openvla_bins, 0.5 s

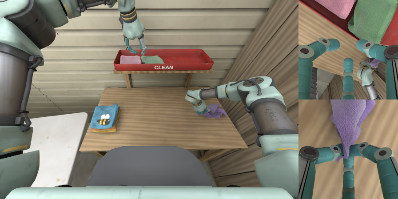R 412 92 764, 61 47 64, 2 79 -61, 1, tips 0 -10 142, 6 4 141, -7 5 142. L -50 -260 526, 16 38 91, 34 -89 31, 32, tips 0 24 147, 21 -12 147, -21 -12 147. Base. Head 0 48. Camera 700, 0 -66 -75

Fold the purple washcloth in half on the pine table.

91 108 81 126 106 147 46 128 128 128 128 128 128 128 128 128 105 168 109 105 131 74 59 128 128 128 128 128 128 128 128 128 128 128 128 128 128
